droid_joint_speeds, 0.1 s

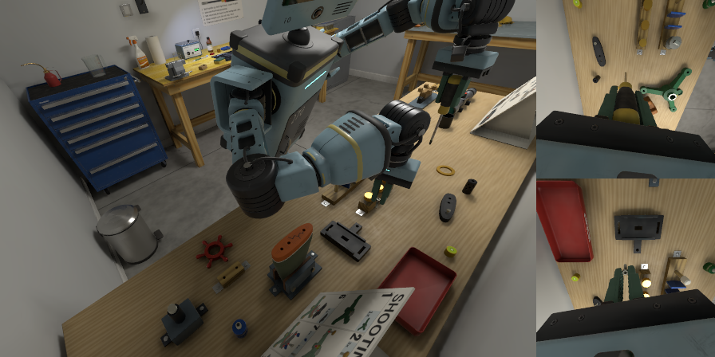R joints 105 56 -74 112 91 -102 149, 453 -282 163, -1 0 -100, -100 7 1, 10. L joints 140 5 -102 64 -60 94 122, 530 4 313, 0 -1 -100, -90 44 0, 29. Torso joints 450. Base. Camera 483 -773 619, -46 61 -65, 84 53 -9

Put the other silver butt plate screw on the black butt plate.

[-0.05, -0.79, -0.08, -0.66, -0.24, 0.10, -0.17, 0.94, 0.00, -0.01, 0.00, -0.02, 0.00, 0.01, -0.01, 1.00, -0.001, 0.000, 0.000, 0.00]
